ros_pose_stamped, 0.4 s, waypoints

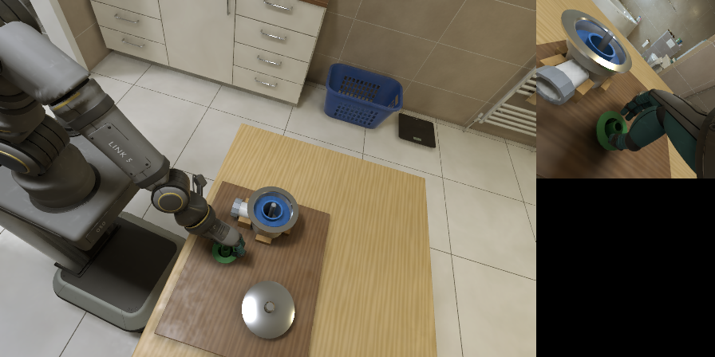R 470 30 56, 0 0 -100, 100 0 0, 36, tips 13 15 104, 18 64 105, 4 64 105. Base. Camera 567 -187 698, -10 56 -82, 92 37 14
pose: {position: {x: 0.4704, y: 0.0299, z: 0.0556}, orientation: {x: -0.707, y: -0.707, z: -0.001, w: 0.001}}
gripper: {position: 0.0363}
thumb: {thumb_x: 0.0129, thumb_y: 0.0152, thumb_z: 0.1041}
index: {index_x: 0.0177, index_y: 0.0643, index_z: 0.1052}
middle: {middle_x: 0.0037, middle_y: 0.0637, middle_z: 0.1049}
base: {forward: 0.0000, left: 0.0000, turn_left: 0.000}

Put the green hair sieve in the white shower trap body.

pose: {position: {x: 0.4703, y: 0.0297, z: 0.0434}, orientation: {x: -0.708, y: -0.706, z: -0.001, w: -0.004}}
gripper: {position: 0.0163}
thumb: {thumb_x: 0.0129, thumb_y: 0.0263, thumb_z: 0.1041}
index: {index_x: 0.0177, index_y: 0.0519, index_z: 0.1052}
middle: {middle_x: 0.0037, middle_y: 0.0524, middle_z: 0.1049}
base: {forward: 0.0001, left: 0.0001, turn_left: 0.000}
